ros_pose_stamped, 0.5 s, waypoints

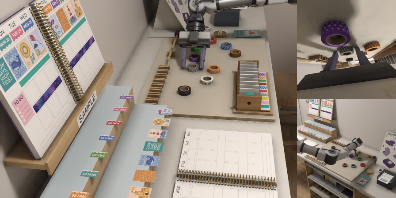R 780 -36 28, -11 67 -74, -99 -16 0, 54. Camera 442 1105 647, 35 -77 -53, -93 -37 -8
pose: {position: {x: 0.7797, y: -0.0363, z: 0.0276}, orientation: {x: -0.710, y: 0.604, z: 0.276, w: 0.236}}
gripper: {position: 0.0543}

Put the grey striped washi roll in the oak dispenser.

pose: {position: {x: 0.7796, y: -0.0364, z: 0.0267}, orientation: {x: -0.711, y: 0.605, z: 0.273, w: 0.233}}
gripper: {position: 0.0362}
